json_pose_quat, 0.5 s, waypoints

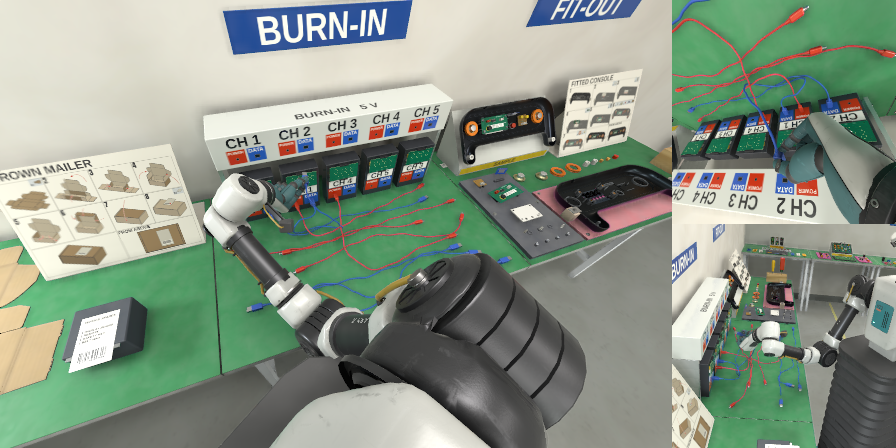R 466 -414 218, 10 -99 -2, 26 5 -96, 1, tips 15 34 125, 16 56 126, 7 45 63, -10 43 57, -22 42 51. Base. Head -49 49. Camera 54 -62 688, 42 -50 -76, -75 -66 2
{"arm": {"position": [0.466, -0.414, 0.218], "rotation": [0.127, 0.059, 0.712, -0.688], "gripper": 0.001, "thumb": [0.015, 0.034, 0.125], "index": [0.016, 0.056, 0.126], "middle": [0.007, 0.045, 0.063], "ring": [-0.010, 0.043, 0.057], "little": [-0.022, 0.042, 0.051]}, "base": [0.000, 0.000, 0.000], "head": [-0.851, 0.848]}

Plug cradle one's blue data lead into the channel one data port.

{"arm": {"position": [0.567, -0.366, 0.234], "rotation": [0.103, -0.096, 0.700, -0.700], "gripper": 0.000, "thumb": [0.017, 0.051, 0.120], "index": [0.019, 0.038, 0.120], "middle": [0.007, 0.045, 0.064], "ring": [-0.010, 0.044, 0.056]}}
